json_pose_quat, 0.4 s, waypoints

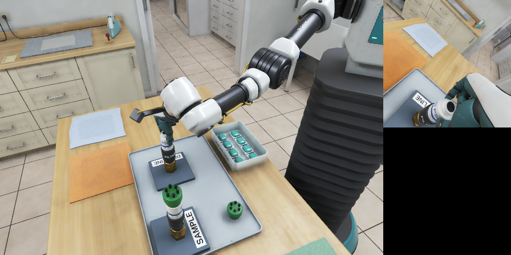R 548 -488 170, -1 0 -100, -53 -85 0, 19, tips 15 23 124, 15 69 125, 7 45 62, -10 42 56, -22 42 51. Base. Camera 970 -123 656, -65 -42 -64, -51 86 -5
{"arm": {"position": [0.548, -0.488, 0.170], "rotation": [0.002, 0.962, -0.273, -0.002], "gripper": 0.019, "thumb": [0.015, 0.023, 0.124], "index": [0.015, 0.069, 0.125], "middle": [0.007, 0.045, 0.062], "ring": [-0.010, 0.042, 0.056], "little": [-0.022, 0.042, 0.051]}, "base": [0.000, 0.000, 0.000]}

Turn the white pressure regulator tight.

{"arm": {"position": [0.547, -0.488, 0.170], "rotation": [0.001, 0.969, -0.247, -0.003], "thumb": [0.015, 0.021, 0.124], "index": [0.015, 0.071, 0.125], "ring": [-0.011, 0.043, 0.056], "little": [-0.021, 0.042, 0.051]}}
